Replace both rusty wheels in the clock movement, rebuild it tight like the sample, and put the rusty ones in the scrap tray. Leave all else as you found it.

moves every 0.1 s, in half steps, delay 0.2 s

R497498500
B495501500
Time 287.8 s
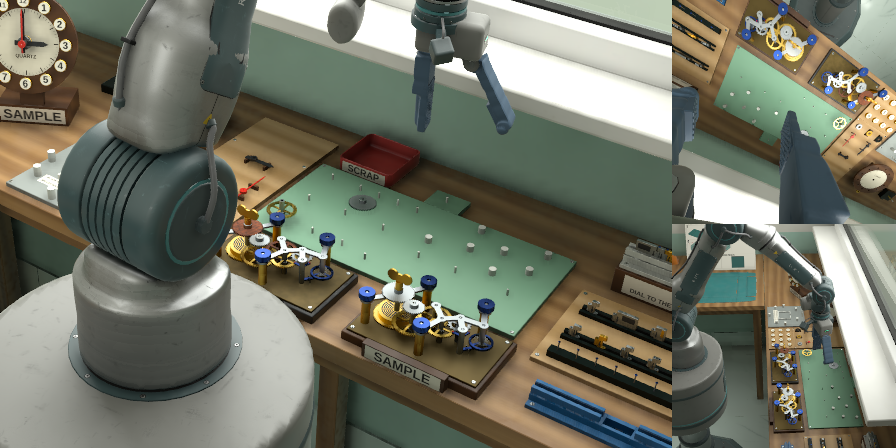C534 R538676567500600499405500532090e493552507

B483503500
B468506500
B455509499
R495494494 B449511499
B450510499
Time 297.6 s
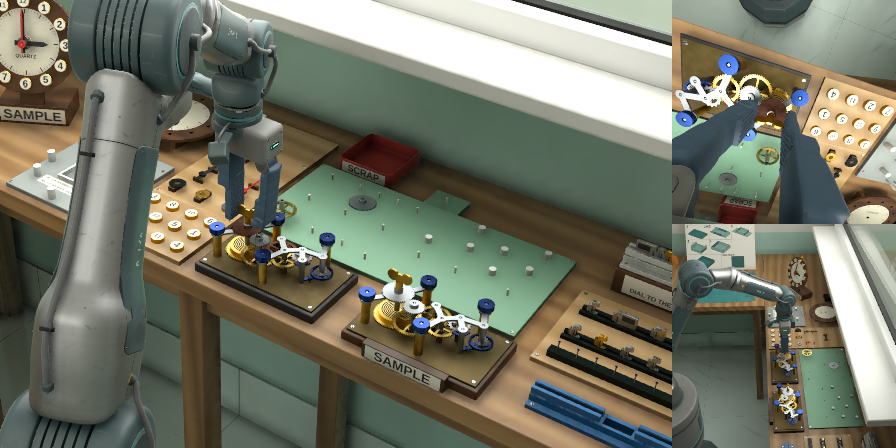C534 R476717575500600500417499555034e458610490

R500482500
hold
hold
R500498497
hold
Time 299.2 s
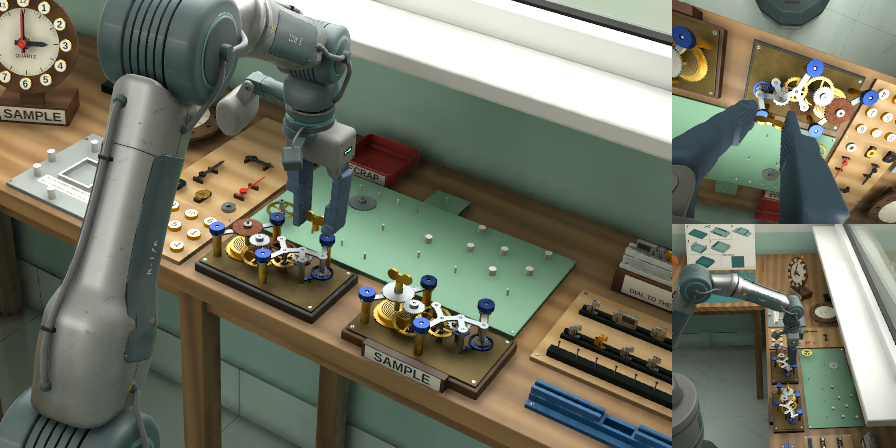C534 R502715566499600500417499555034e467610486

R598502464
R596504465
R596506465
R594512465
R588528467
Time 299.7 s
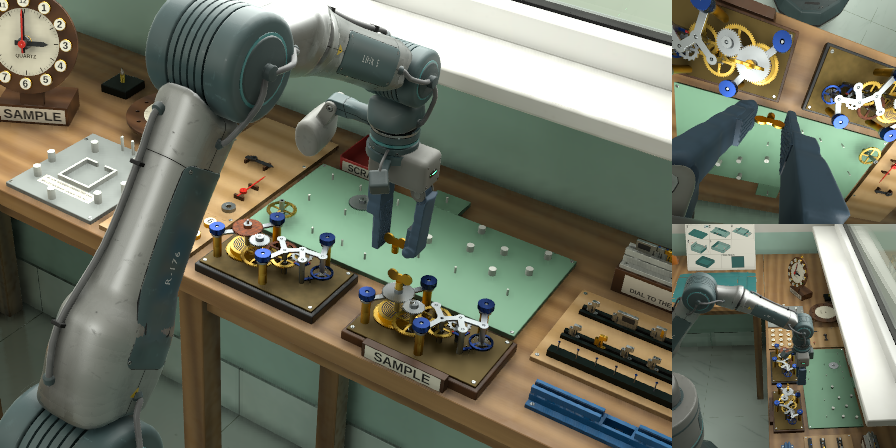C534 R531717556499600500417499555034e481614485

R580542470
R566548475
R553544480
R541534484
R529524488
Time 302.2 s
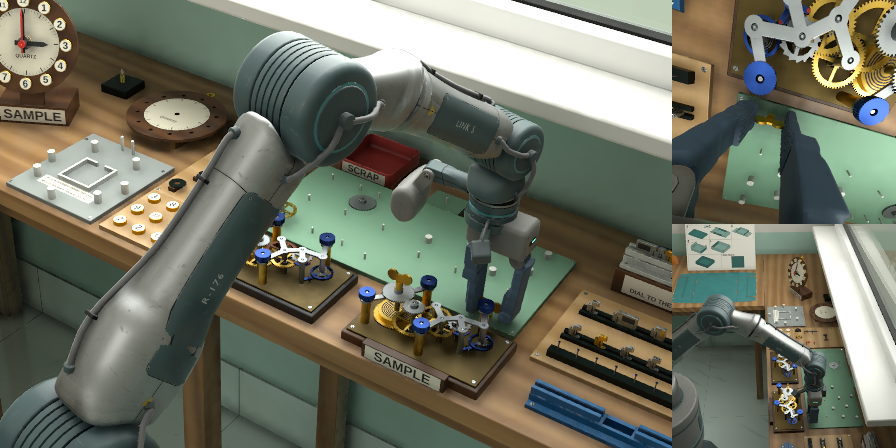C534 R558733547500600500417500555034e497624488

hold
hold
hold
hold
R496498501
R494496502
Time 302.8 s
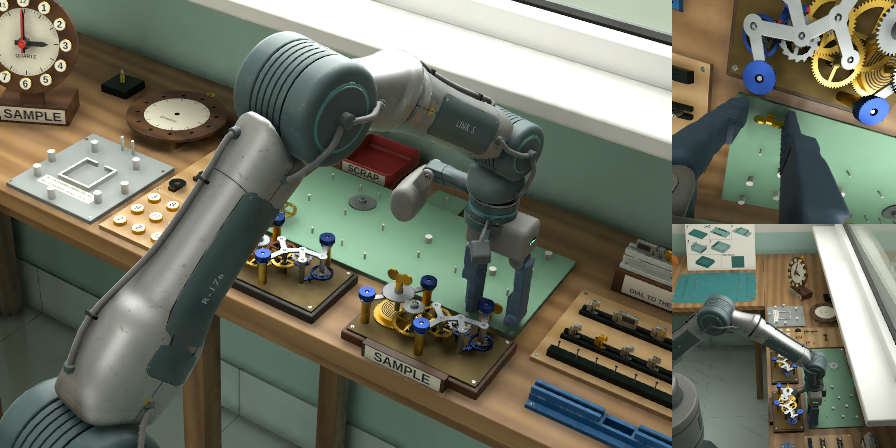C534 R558733547500600500417500555044e497624488

R494490502
R497484500
R498478497
R498476497
R497474500
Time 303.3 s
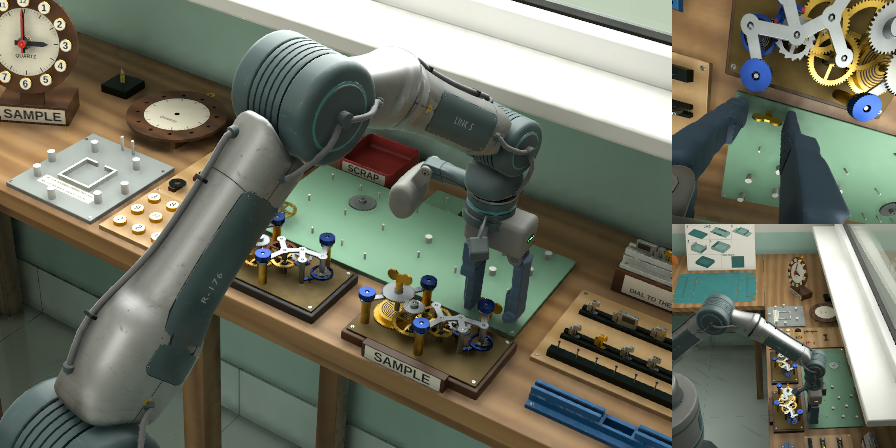C534 R558732547500600500417500555044e496623487

R496472501500498500500
R482466503500484500500
R468458507500468500500
R447452512500454500500
R428452517500444500500
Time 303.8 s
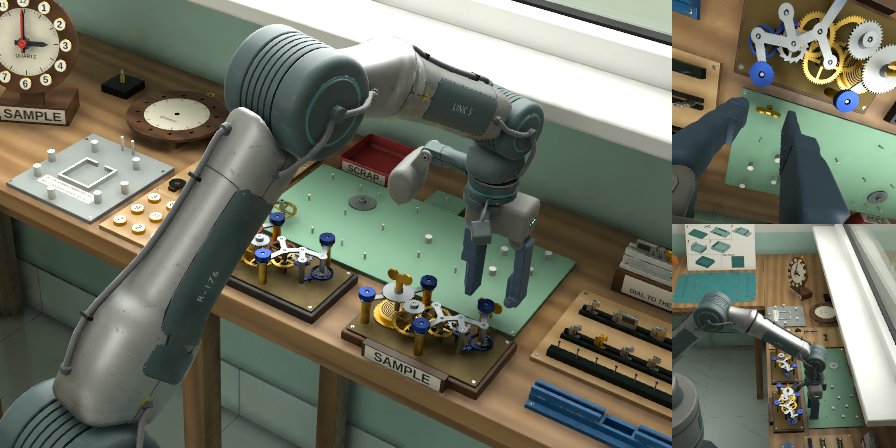C534 R557725548499600500414499551044e494621486

R410460520500436500500
R401468524500432500500
R395482526500430500500
R392492526498428501500
R392500526498428501500
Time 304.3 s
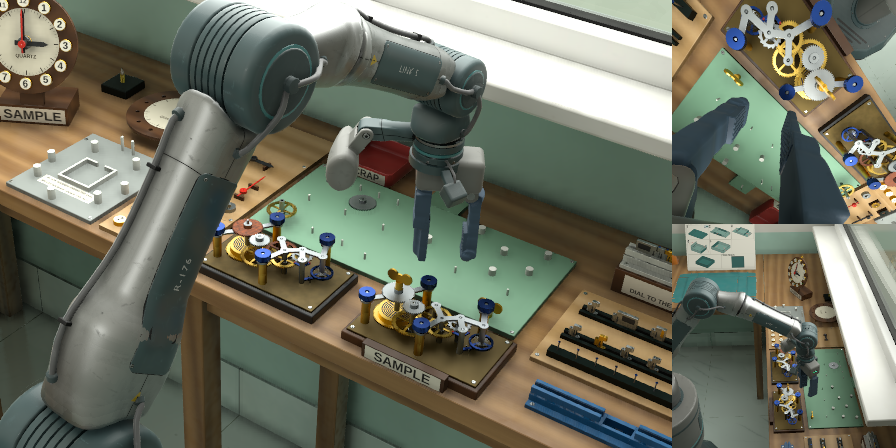C534 R534714554500600500400500494044e479612483

R392502526500428500500
R392504526500430500500
R392506526500430503500
R393510528500430503500
R396510525501430502500
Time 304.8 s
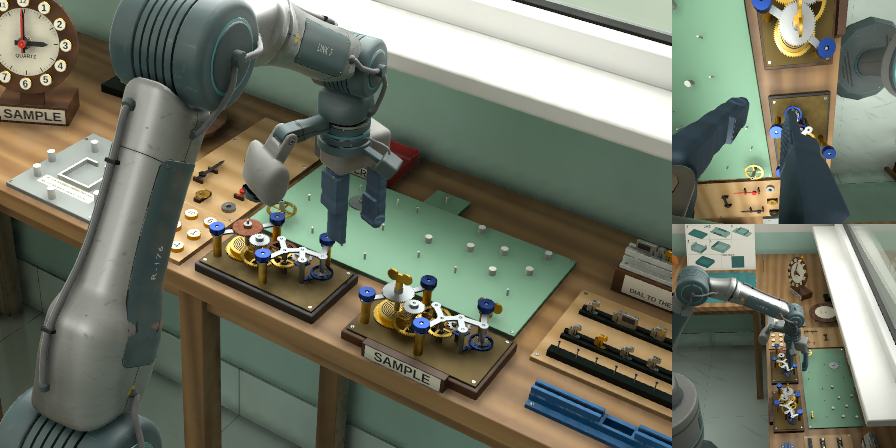C534 R508715560501600500422500438044e469609483

R407508522500438500500
R422506519500448500500
R438506514501458502500
R454504509501470502500
R476500505501484502500
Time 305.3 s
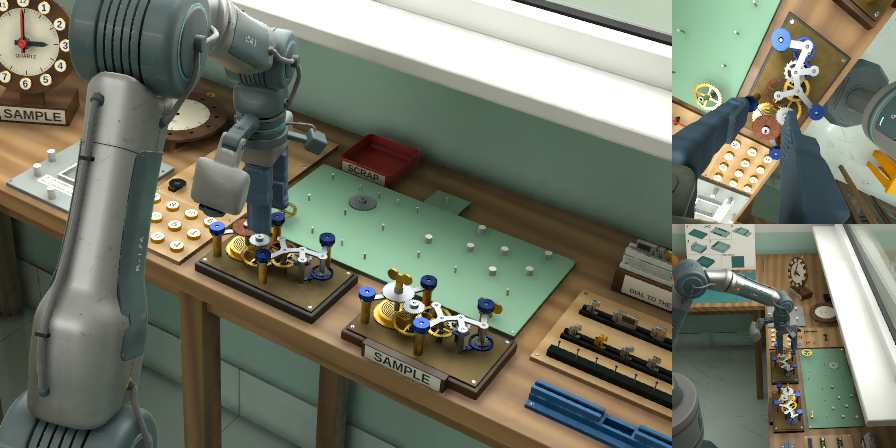C534 R482718567501600499471499404044e459608486

hold
R500498497
hold
hold
hold
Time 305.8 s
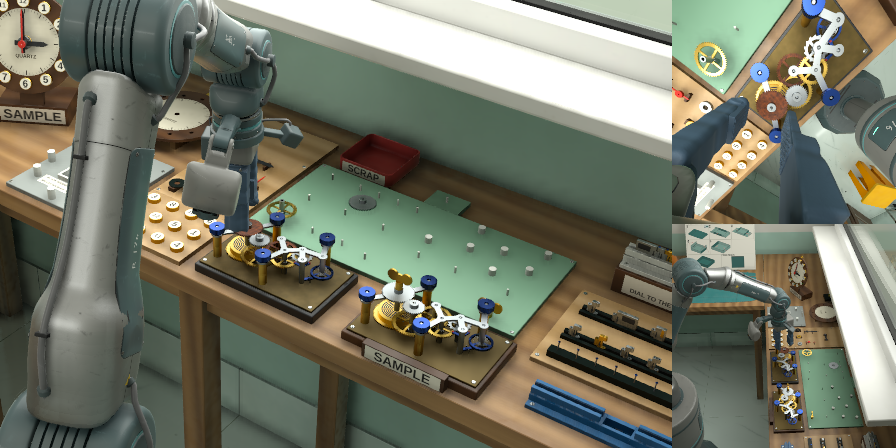C534 R476719568500600500485500401044e457608486

hold
hold
hold
R503498498
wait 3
R499502498
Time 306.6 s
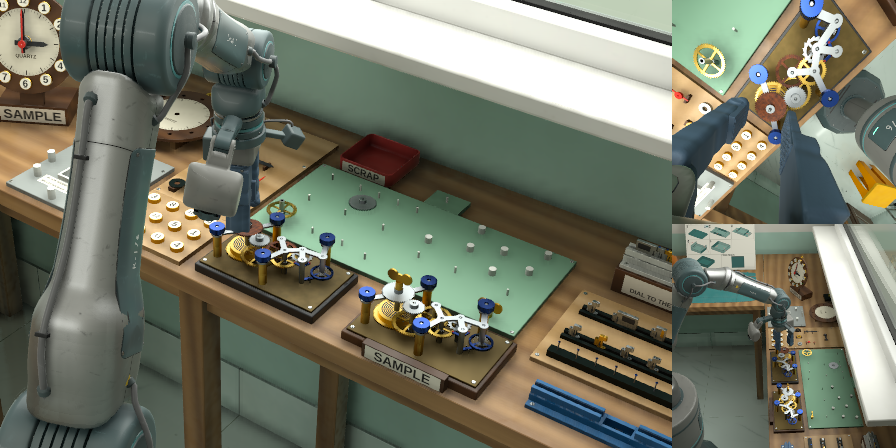C534 R477719568500600500485500401044e457608486

R499510498
R499520498
R500526500
R500520500500500500500
R500512497
R500506497
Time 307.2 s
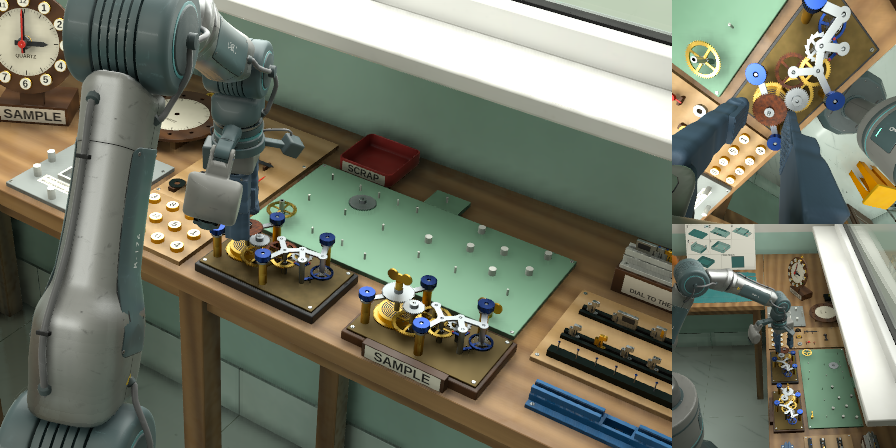C534 R476723568500600500485500401044e458609488

R500506497
R500506500
R500504500
R500500500
R500498500500500500487
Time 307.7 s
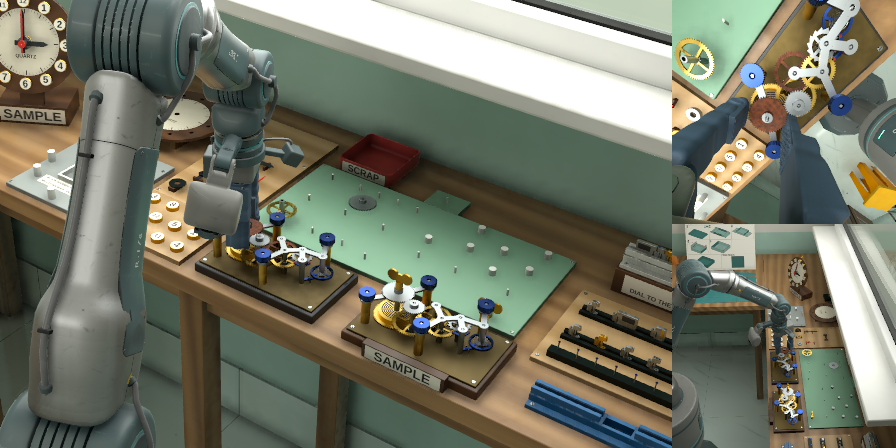C534 R477726568500600500485500401044e458610490

hold
hold
hold
hold
R499498498500500500491
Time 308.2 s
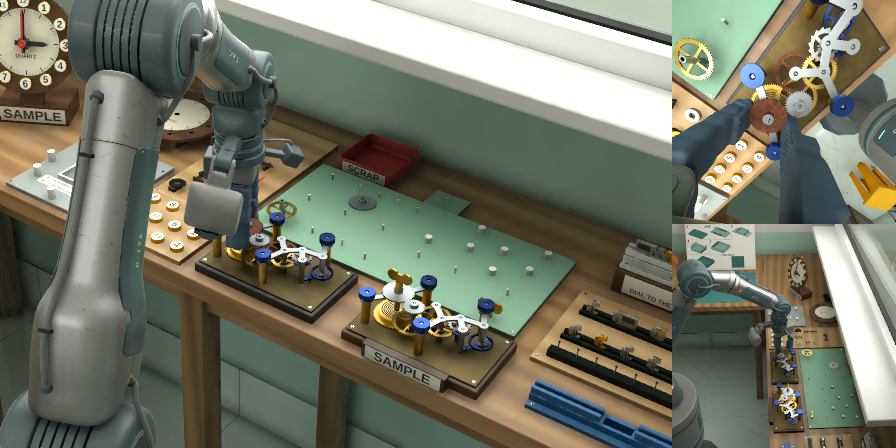C534 R477726568500600499485499401038e458610490

hold
hold
R500490500
R500480500
R500470500
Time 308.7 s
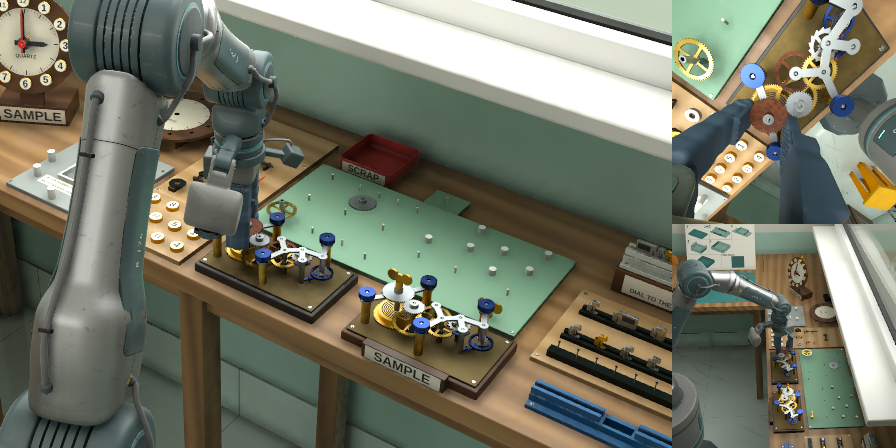C534 R477726568500600499485499401038e458610490

R501466502502502499500
R509464516506516495500
R520464530511532492500
R533466550516548491500
R544470569522560489500
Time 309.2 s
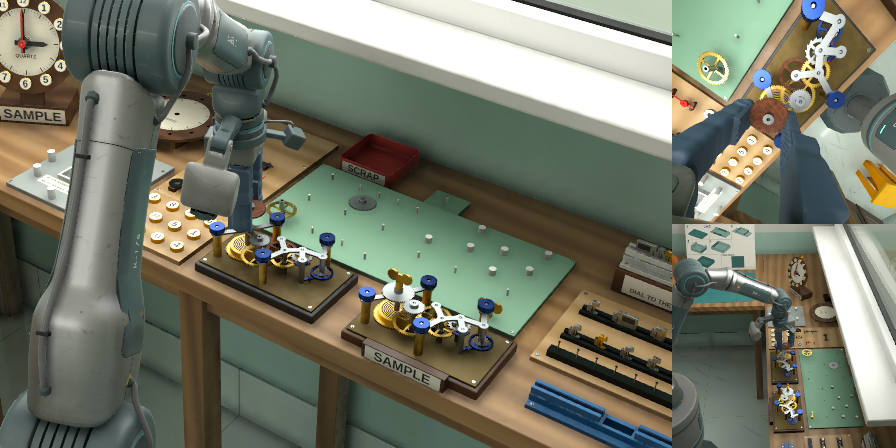C534 R478719571502600502477502403038e458609488

R554478582526568488500
R556484588530570490500
R558490591535570494500
R558496591536570495500
R558500591539570498500
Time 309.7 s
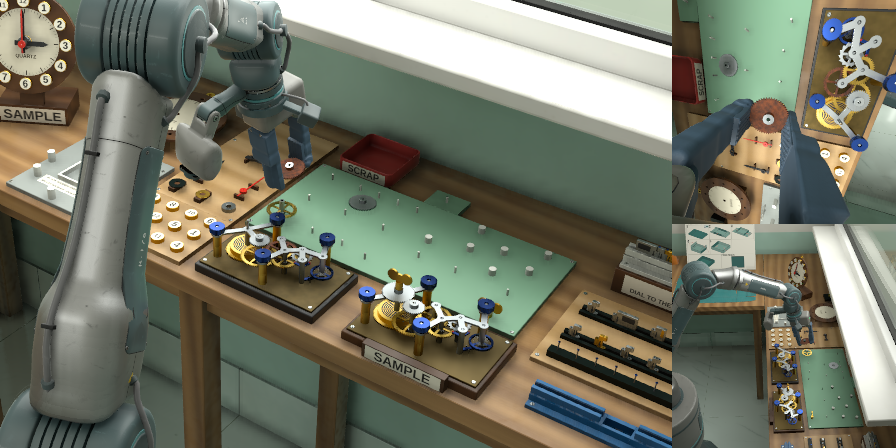C534 R491713592517597517428524435038e459612493

R558506591543568500500
R557516590547566502500
R555524586548566504500
R554530585549562508500
R554530585550558510500
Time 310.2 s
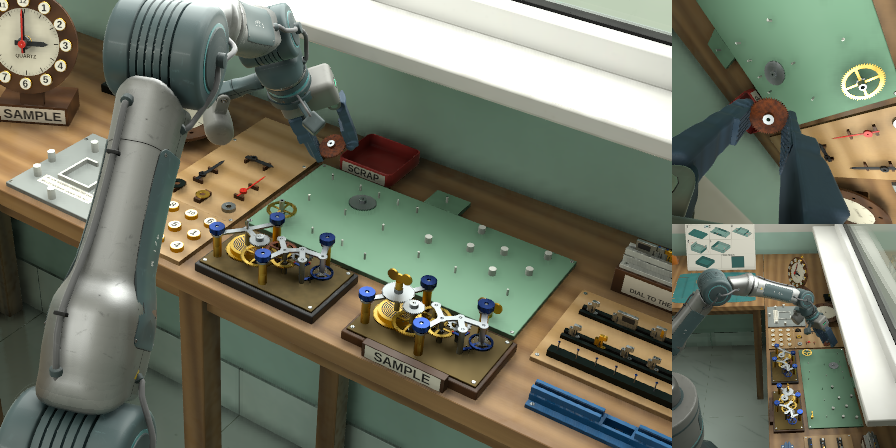C534 R508717618536586537407534510038e464625508

R549526576550552510500
R542522566546544511500
R533516550537534510500
R526512538528524507500
R513506520517512502500
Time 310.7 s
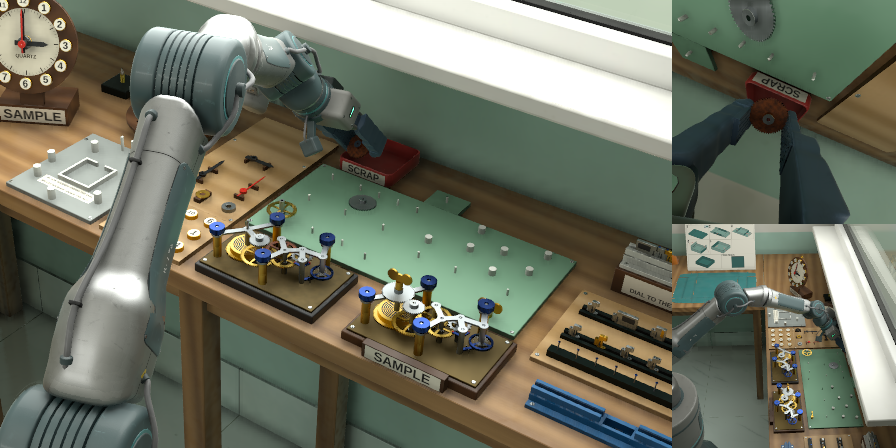C534 R519723637547574549419512558038e467637518

hold
hold
hold
hold
hold
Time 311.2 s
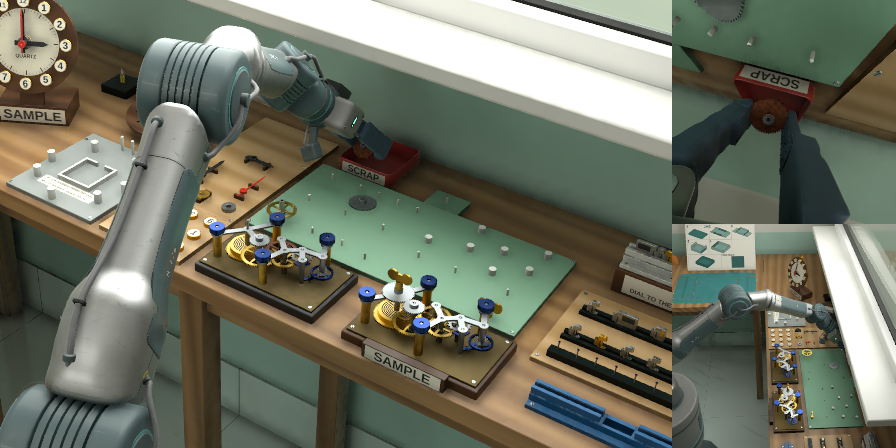C534 R521725641549570552424505565038e468641521

hold
R506506505
R514516515
R517526522
R518524524
R514520519
R511514514
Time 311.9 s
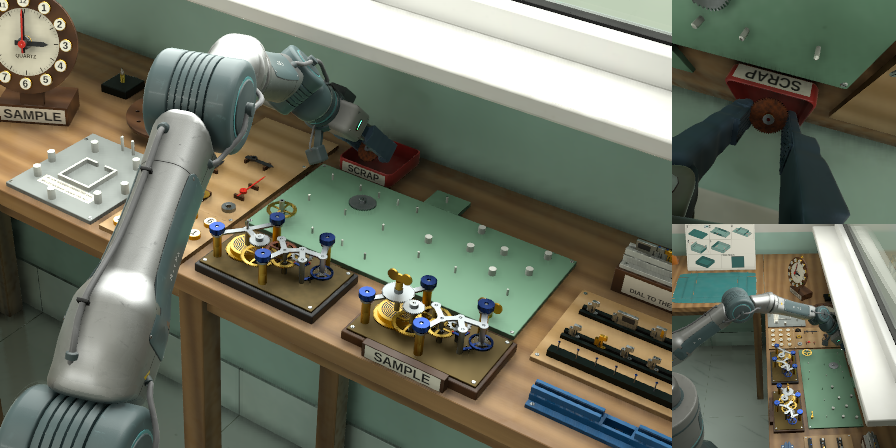C534 R524730645549570552424505565038e470649526

R505506506
R500500500500500500510
R498496497500500500509
hold
R500498497
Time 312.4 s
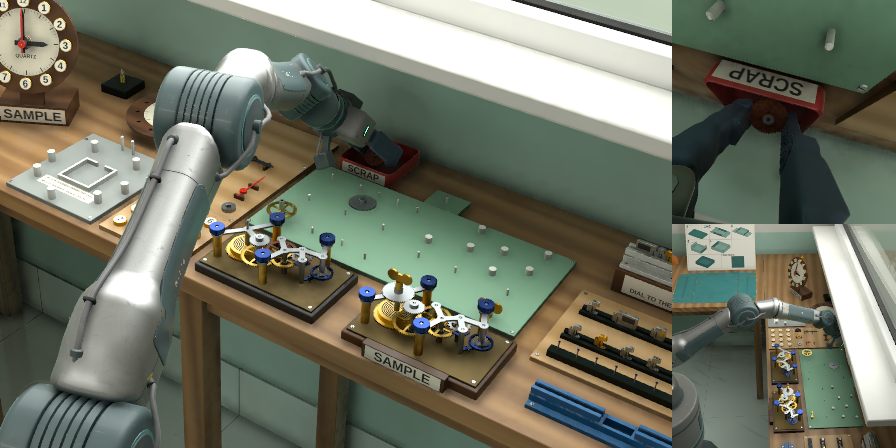C534 R526733647549570552424505565038e471653527

hold
hold
hold
R494490492
R489482486
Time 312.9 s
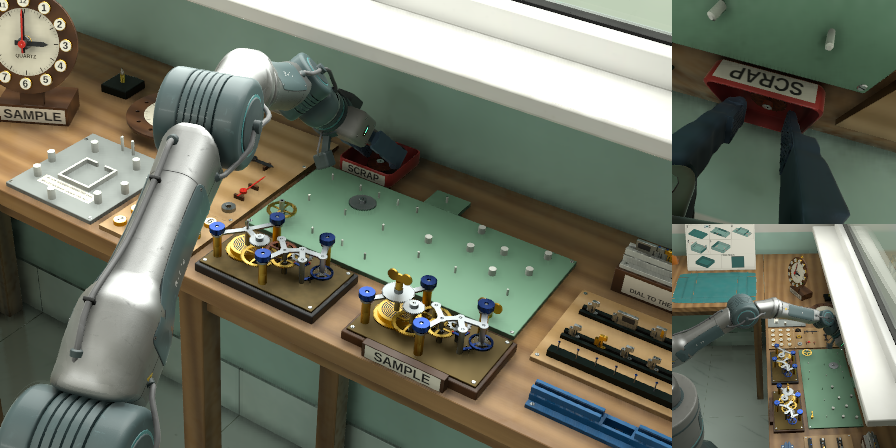C534 R526733647549570552424505565047e471653527

R486474478
R484472475
R482470473
R481472472498502501482
R482472466496504505500
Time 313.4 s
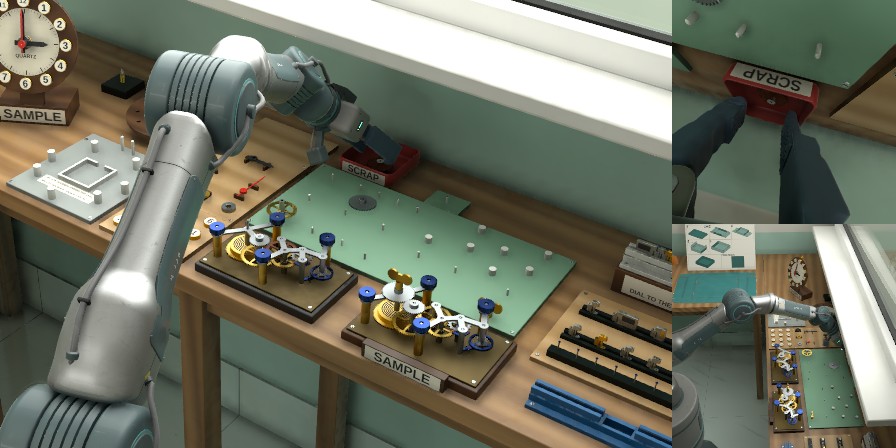C534 R523727643549570552424505565047e469644523

R479470456494506512500
R473470438492508519500
R466474421490510523500
R459476406486510525500
R455478396485512526500
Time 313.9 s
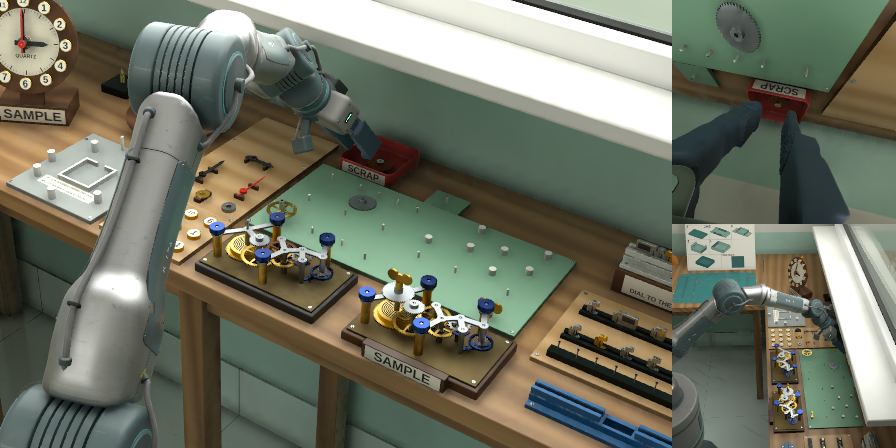C534 R517721631544576547427500568029e467635517

R454478395483514528500
R451480394483514528500
R451488394482514526500
R451494392482516526500
R451502392479516526500
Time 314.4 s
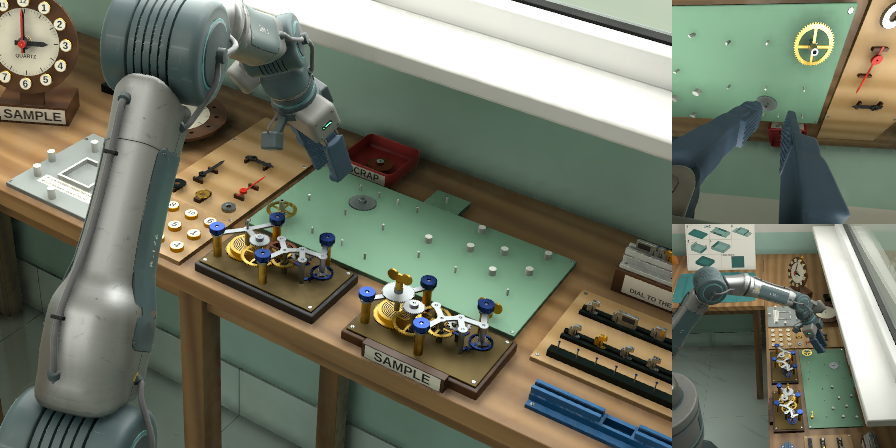C534 R504715601528591530438494578029e463616498

R451506392479516526500
R451510394479516526500
R454508395480516523500
R458508404480514520500
R463506418483512518500
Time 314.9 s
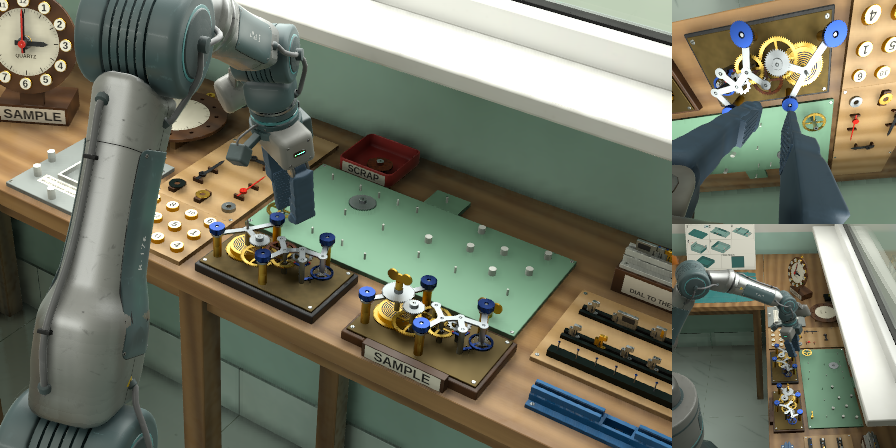C534 R492717576512599513450495586029e461609487

R470504437485510514500
R478502454490508510500
R488500474494504505500
hold
R500498497498500501500
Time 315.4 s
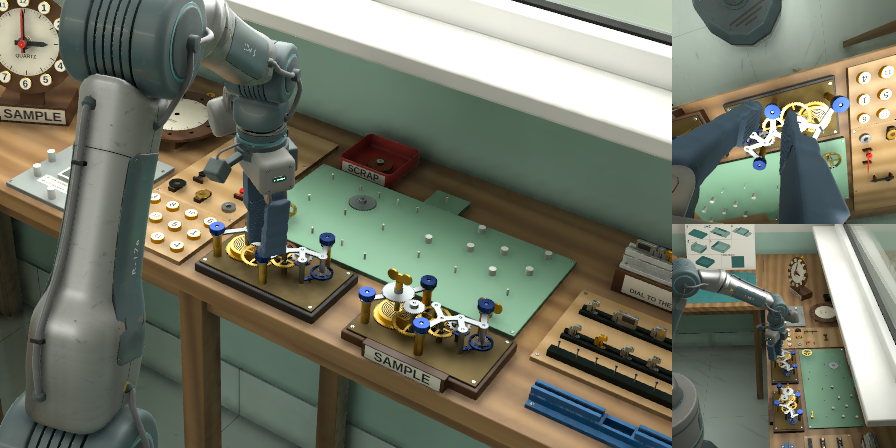C534 R484718558500600500459500591029e459605479

hold
hold
R499498498
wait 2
R499504498
R499512498
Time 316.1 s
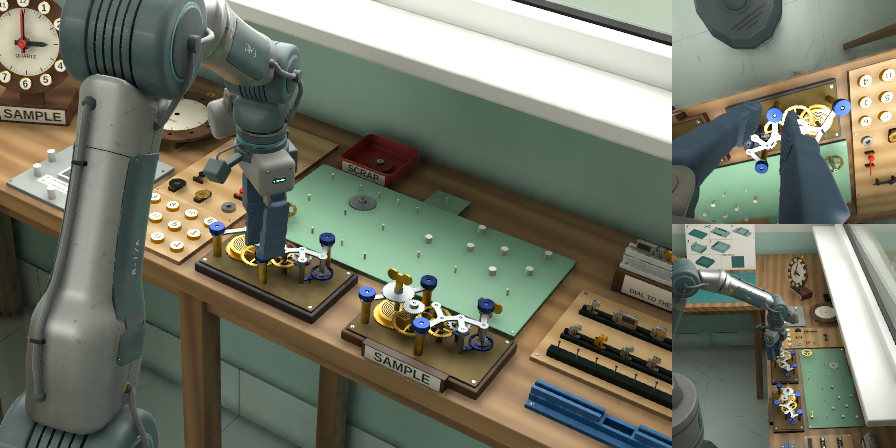C534 R484718558500600500459500591029e459605480

R500518497
R500520497
R500516497
R500512497
hold
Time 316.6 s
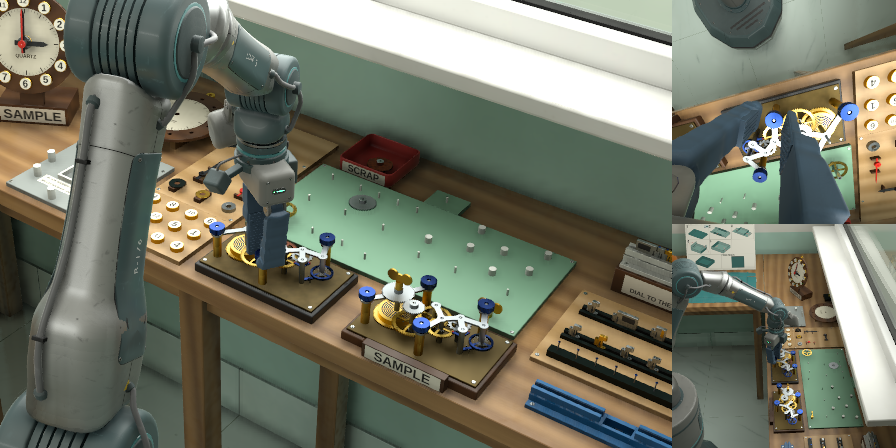C534 R484723558500600500459500591029e460606482

R500500497
hold
hold
R499498498500500500471
hold
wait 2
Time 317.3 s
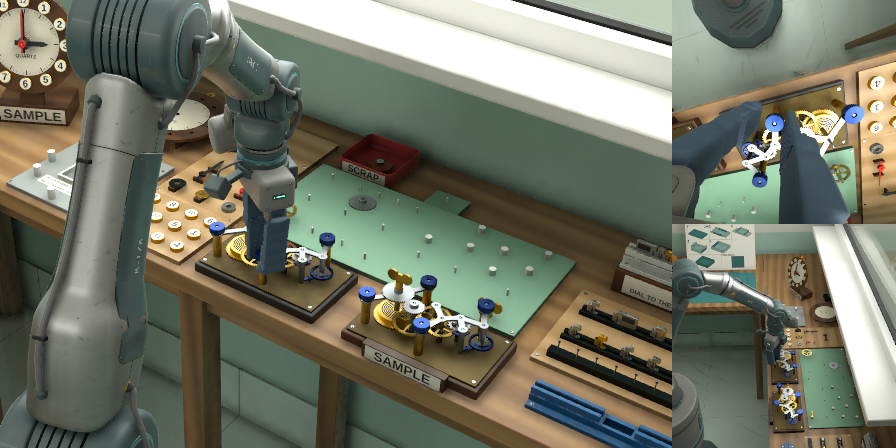C534 R484724558500600500459500591026e460606482

hold
hold
R500496500500494500500
R499496496500472500500
R500496493500448500500
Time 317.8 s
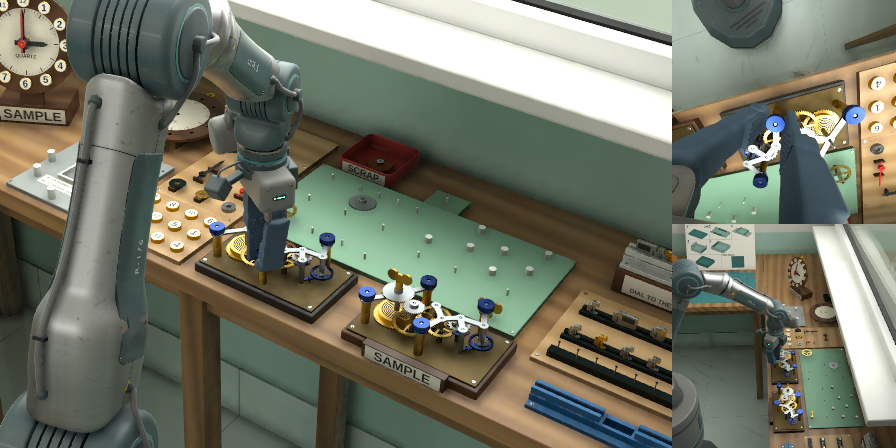C534 R485724557499600500458500591021e460606482

R498496491500436500500
R498496491500434500500
R501496492500434500500
R501496492502434499500
R501496492502434499500
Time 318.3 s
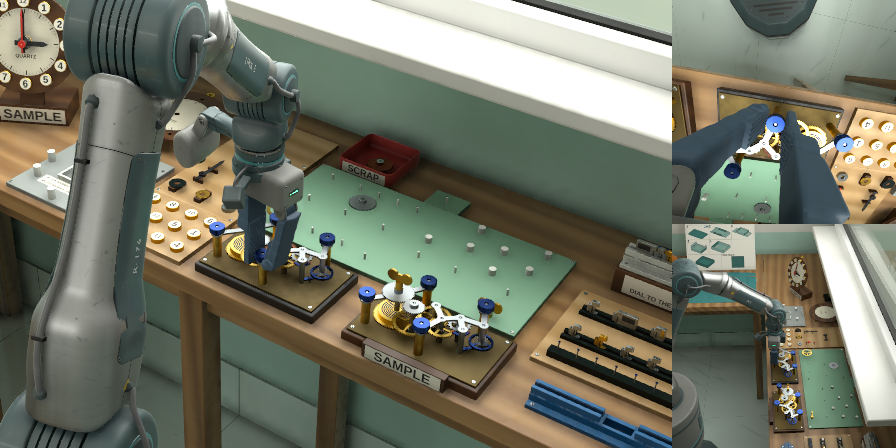C534 R484724557499600499420500560020e460606481

R504496492500438500500
R505496494499460498500
hold
hold
R502496499500500500510
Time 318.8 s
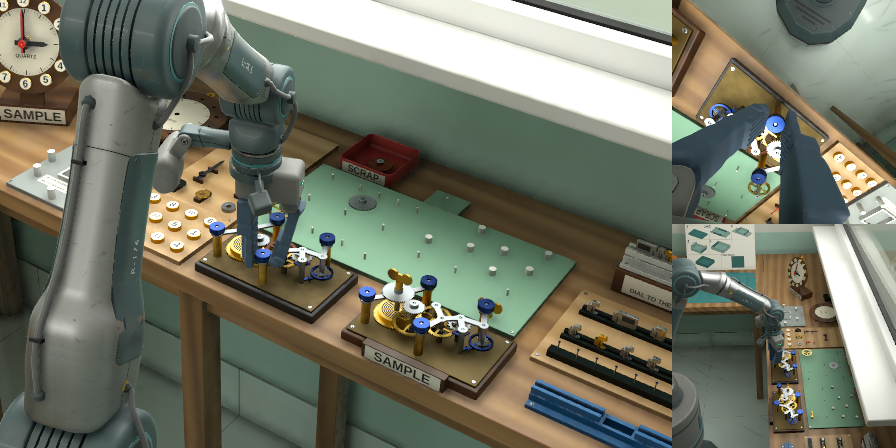C534 R483724556500600500401500517020e459605480

R499496498500500500508
hold
R499498498
hold
hold
hold
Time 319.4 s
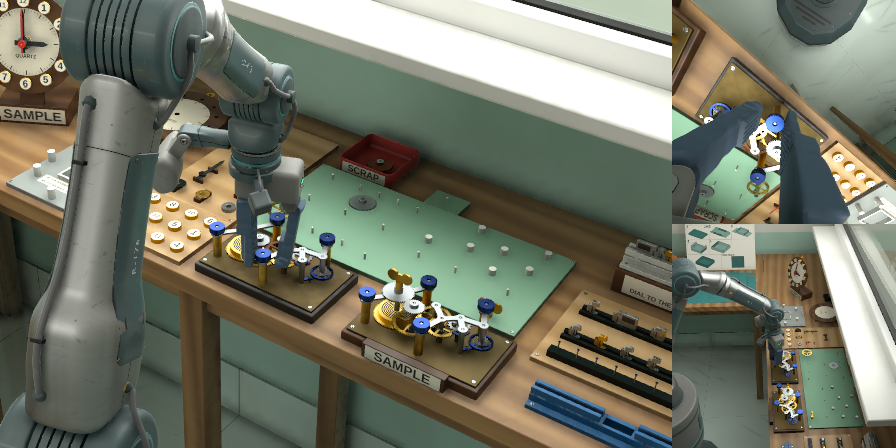C534 R483724556500600500401500517029e459605480

hold
R500492500500530500500
R501486504500560500500
R502486506500570500500
R502492506500570500500
R505494504500572500500
R504494499500566500500
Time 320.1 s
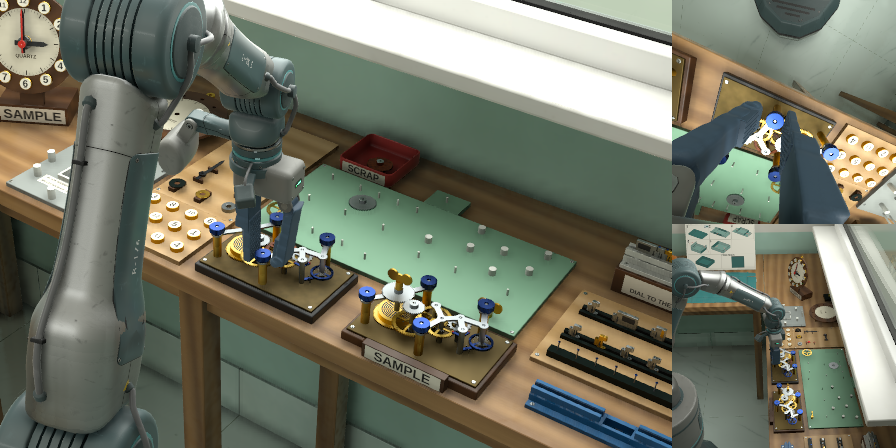C534 R483722557500600500413500549029e459605480

R491494484500542500500
R478496471
R486498461
R506498455
R532498463
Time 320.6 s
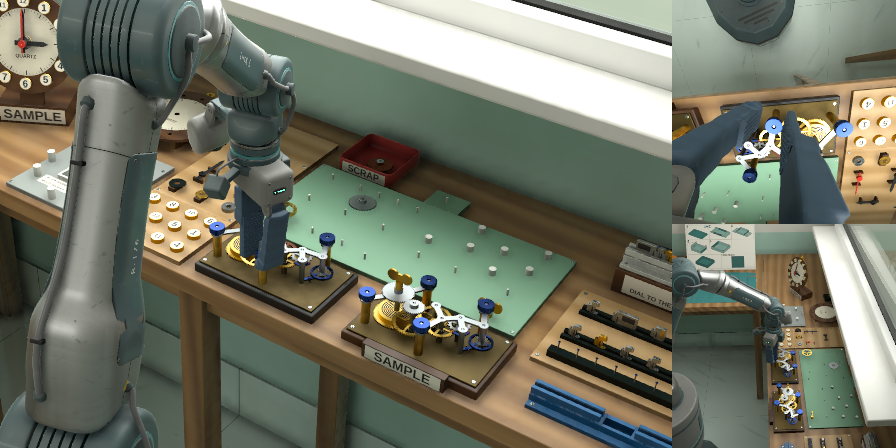C534 R481721556500600500444500583029e458604478

R551498484
R553498510
R541498524
R528498541
R512500546
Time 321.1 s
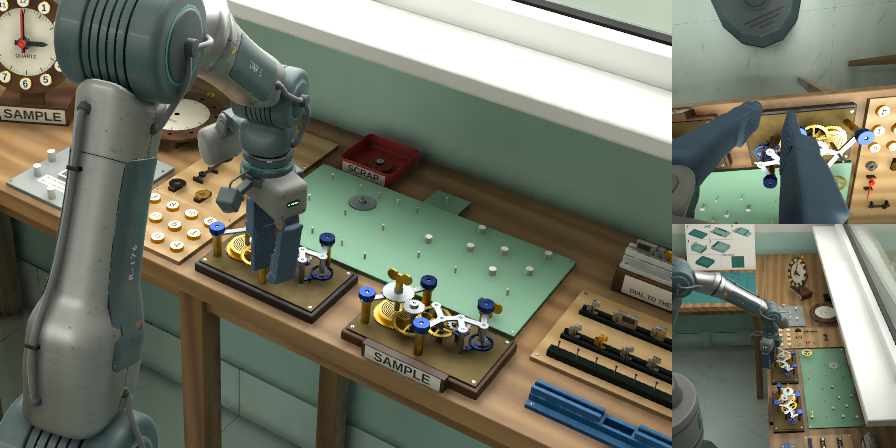C534 R488721549499600498443501582029e460604476

R490498537
R470498530
R459500506
R454500482
R455500466
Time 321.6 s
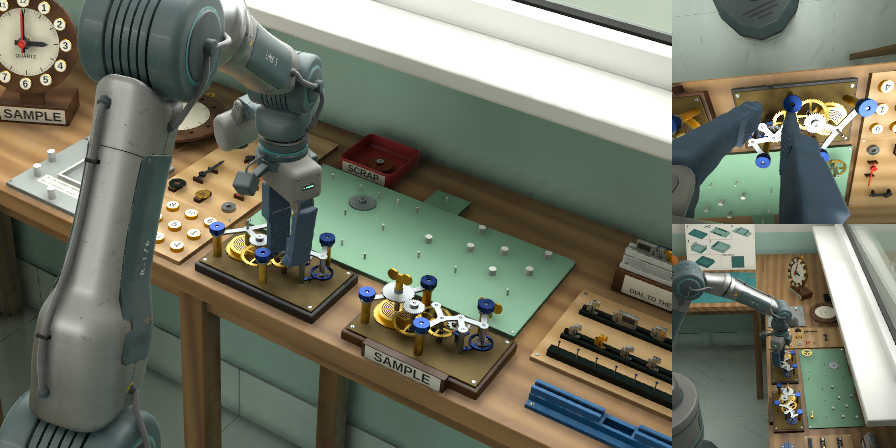C534 R489721560500600499443500582029e461606482

R466500465
R486500461
R506500455
R530500460
R553500480
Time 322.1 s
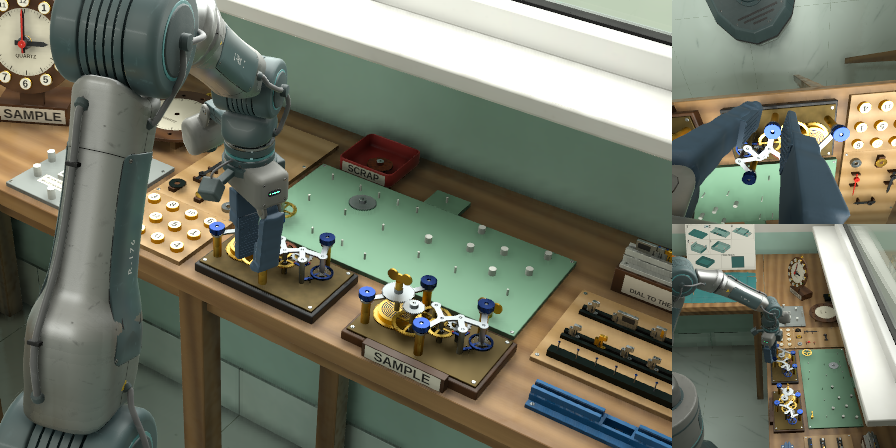C534 R480721554500600501443499582029e458604477

R553500510
R541500524
R530498543
R512498546
R492498536
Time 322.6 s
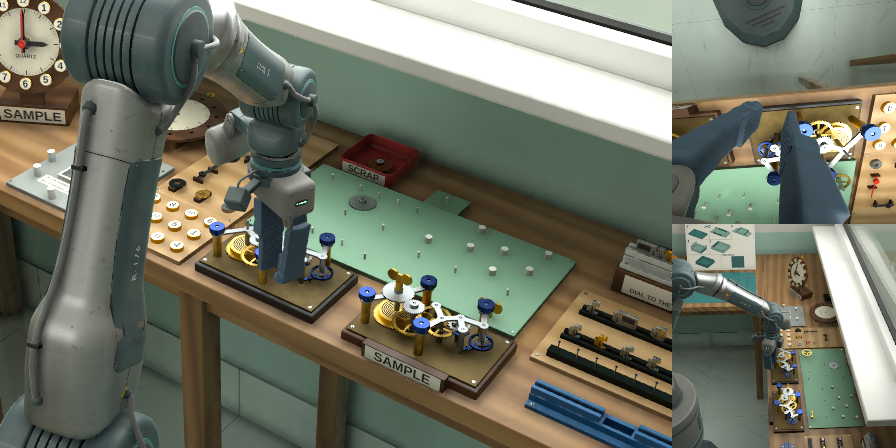C534 R491721551499600499443500582029e462605479

R470498530
R458498507
R454498482
R456498465
R466498465
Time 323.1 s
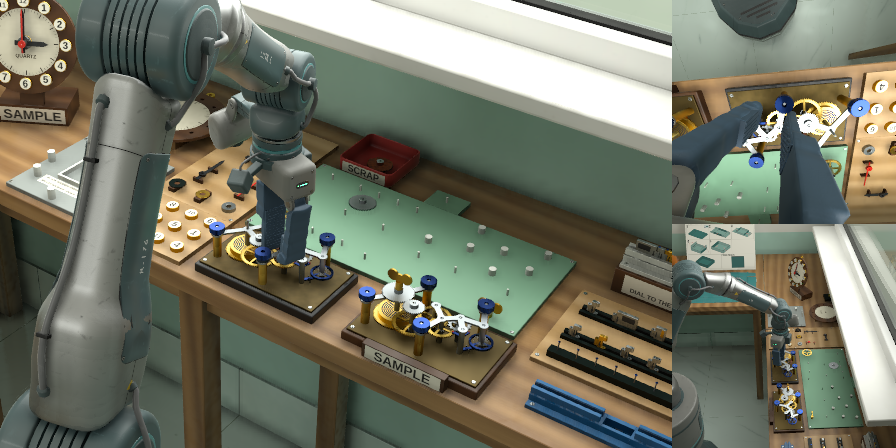C534 R488721560500600500444500583029e461607482

R486500461
R506498458
R534500465
R548500487
R548498511
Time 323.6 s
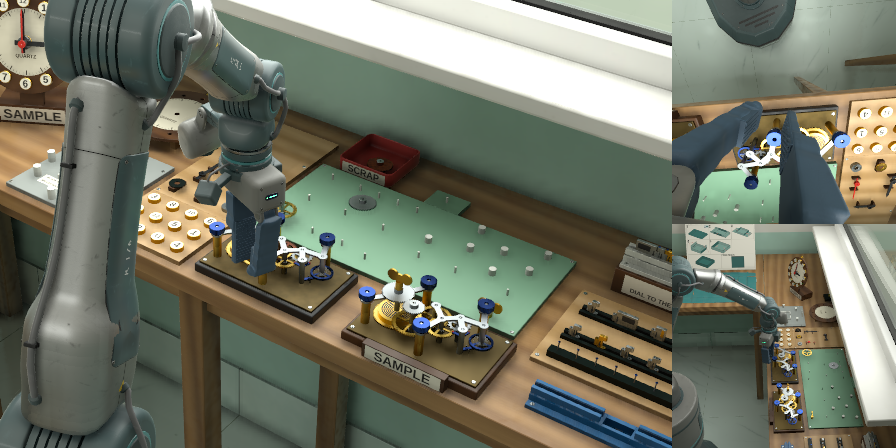C534 R480721551500600500443500582029e458603475

R538498521
R528500541
R511500544
R491498534
R470498527
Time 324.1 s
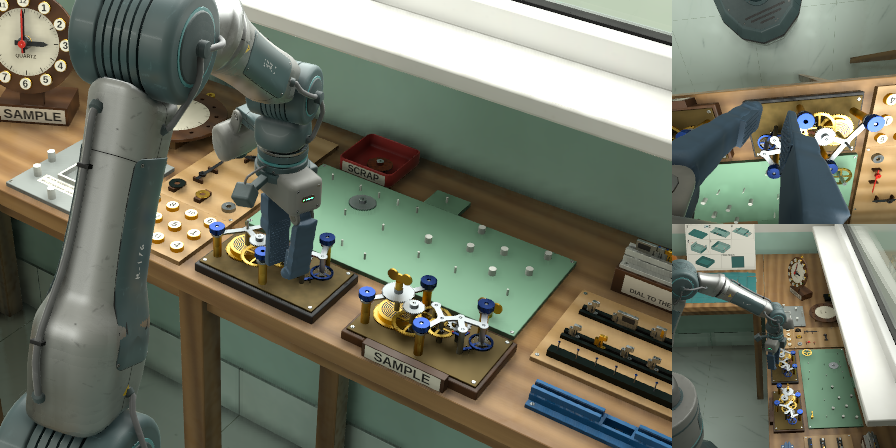C534 R491721553499600499443500582029e462605479

R461498504
R458498481
R473498478
hold
R502498496
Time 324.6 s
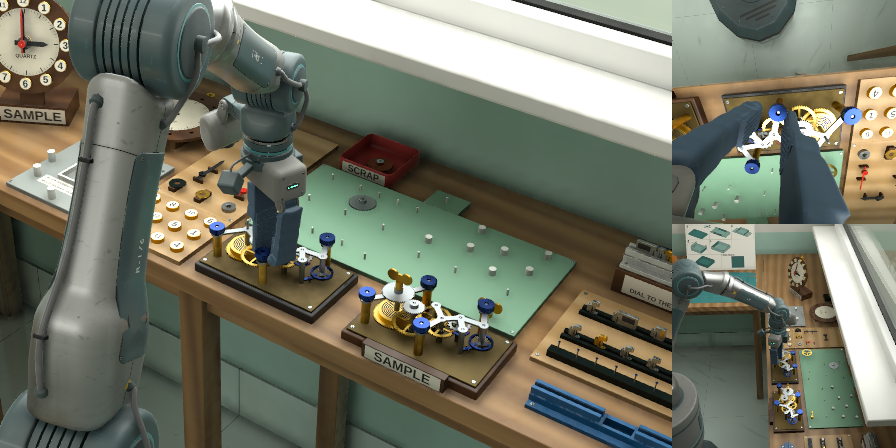C534 R484721557500600499443500582029e460605480

hold
hold
R499500498
R498504501
R498508501
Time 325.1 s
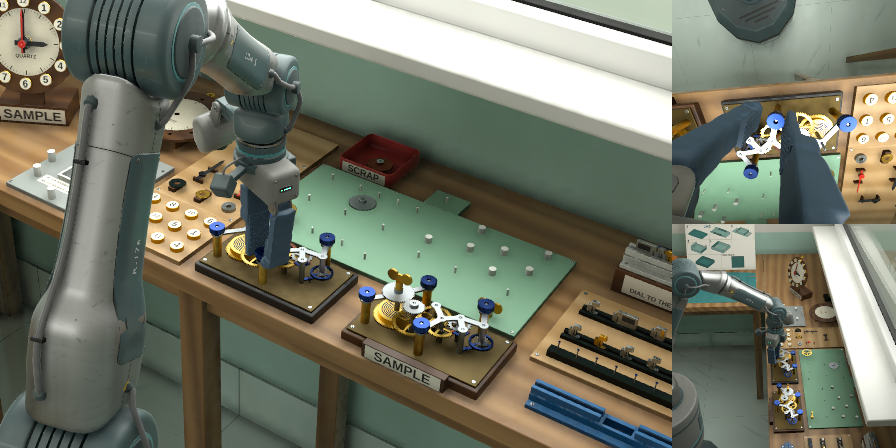C534 R484722557500600499443500582029e460606480

R500506500
R500502497
hold
R499498498
R499498498500500500484
hold
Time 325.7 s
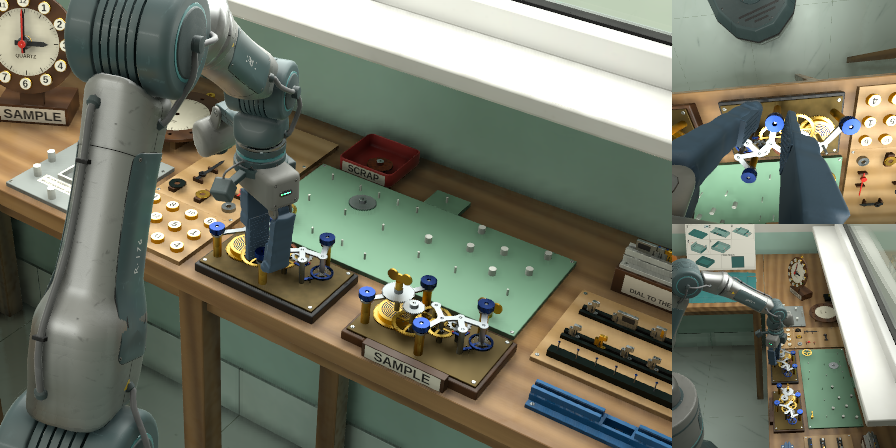C534 R484723557500600499443500582029e460606481

hold
hold
hold
hold
R499494498502500499490
R499488498
